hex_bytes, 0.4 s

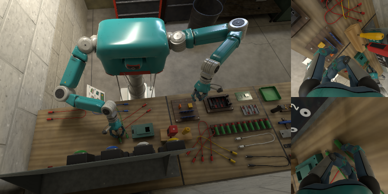R -159 970 175, 19 80 -57, -26 60 76, 0, tips 0 22 81, 15 0 123, 0 -7 99, -15 0 123. L 314 797 351, -7 89 -44, 22 -42 -88, 0, tips 0 -22 80, 15 0 123, 0 7 98, -15 0 123. Base. Camera 1860, 1 91 42, 100 -1 0

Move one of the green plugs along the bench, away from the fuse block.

80B7EE83C8087C27B5FFF800800800800800800800800800800800800800800800800800800FFF800800800800800800800800800800800800800800800
